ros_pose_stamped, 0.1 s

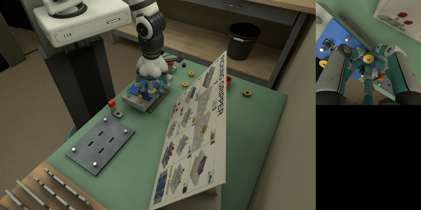R 434 131 88, -1 0 -100, 24 -97 0, 30, tips 0 -23 147, 23 -8 147, 14 19 146, -14 19 147, -22 -7 147. Base. Camera 938 -186 636, -57 38 -73, 57 82 -2
pose: {position: {x: 0.4343, y: 0.1307, z: 0.0880}, orientation: {x: 0.993, y: 0.120, z: -0.003, w: 0.001}}
gripper: {position: 0.0304}
thumb: {thumb_x: 0.0000, thumb_y: -0.0229, thumb_z: 0.1467}
index: {index_x: 0.0229, index_y: -0.0077, index_z: 0.1469}
middle: {middle_x: 0.0136, middle_y: 0.0189, middle_z: 0.1464}
ring: {ring_x: -0.0138, ring_y: 0.0189, ring_z: 0.1468}
little: {little_x: -0.0220, little_y: -0.0072, little_z: 0.1466}
base: {forward: 0.0000, left: 0.0000, turn_left: 0.000}

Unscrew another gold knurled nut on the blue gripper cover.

pose: {position: {x: 0.4346, y: 0.1304, z: 0.0867}, orientation: {x: 0.995, y: -0.101, z: 0.001, w: 0.001}}
gripper: {position: 0.0298}
thumb: {thumb_x: 0.0000, thumb_y: -0.0226, thumb_z: 0.1466}
index: {index_x: 0.0224, index_y: -0.0070, index_z: 0.1460}
middle: {middle_x: 0.0134, middle_y: 0.0188, middle_z: 0.1464}
ring: {ring_x: -0.0139, ring_y: 0.0188, ring_z: 0.1464}
little: {little_x: -0.0220, little_y: -0.0072, little_z: 0.1467}
